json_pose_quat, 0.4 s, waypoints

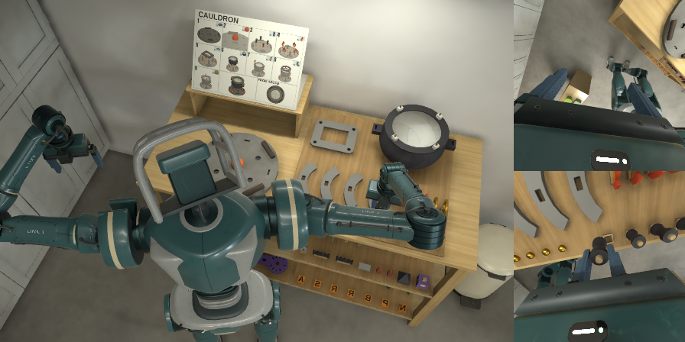R 201 -544 129, -1 0 -100, -39 -92 0, 29. L 298 364 403, 0 0 -100, 0 -100 0, 110. Base. Camera -483 -111 1469, 55 -3 -84, -10 -99 -4
{"right": {"position": [0.201, -0.544, 0.129], "rotation": [0.001, -0.980, 0.198, 0.004], "gripper": 0.029}, "left": {"position": [0.298, 0.364, 0.403], "rotation": [0.000, 1.000, 0.001, 0.000], "gripper": 0.110}, "base": [0.000, 0.000, 0.000]}

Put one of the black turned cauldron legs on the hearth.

{"right": {"position": [0.328, -0.466, 0.136], "rotation": [0.002, -0.980, 0.198, 0.004], "gripper": 0.000}, "left": {"position": [0.299, 0.364, 0.403]}}
